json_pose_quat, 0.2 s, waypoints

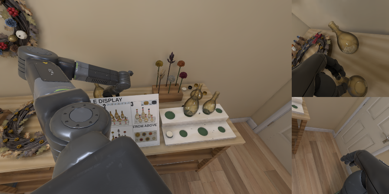R 300 -439 1085, 0 0 -100, 98 20 0, 96, tips 15 -12 123, 21 106 124, 4 106 125, -13 107 122, -28 104 102. L 192 596 929, 0 0 -100, 49 -87 0, 14, tips 16 -34 123, 23 -63 125, 6 -62 125, -10 -40 60, -21 -40 54. Base. Head 53 46. Camera 37 65 1482, 42 56 -72, 79 -61 0
{"right": {"position": [0.300, -0.439, 1.085], "rotation": [0.001, 0.633, 0.774, -0.001], "gripper": 0.096, "thumb": [0.015, -0.012, 0.123], "index": [0.021, 0.106, 0.124], "middle": [0.004, 0.106, 0.125], "ring": [-0.013, 0.107, 0.122], "little": [-0.028, 0.104, 0.102]}, "left": {"position": [0.192, 0.596, 0.929], "rotation": [0.002, -0.968, -0.251, 0.001], "gripper": 0.014, "thumb": [0.016, -0.034, 0.123], "index": [0.023, -0.063, 0.125], "middle": [0.006, -0.062, 0.125], "ring": [-0.010, -0.040, 0.060], "little": [-0.021, -0.040, 0.054]}, "base": [0.000, 0.000, 0.000], "head": [0.919, 0.797]}

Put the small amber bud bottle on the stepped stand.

{"right": {"position": [0.301, -0.440, 1.084]}, "left": {"position": [0.196, 0.594, 0.952], "rotation": [0.000, -0.969, -0.247, -0.002], "gripper": 0.000, "thumb": [0.017, -0.056, 0.114], "index": [0.022, -0.052, 0.121], "middle": [0.005, -0.051, 0.120], "ring": [-0.010, -0.041, 0.057], "little": [-0.021, -0.041, 0.052]}, "base": [0.000, 0.000, -0.001], "head": [0.903, 0.796]}
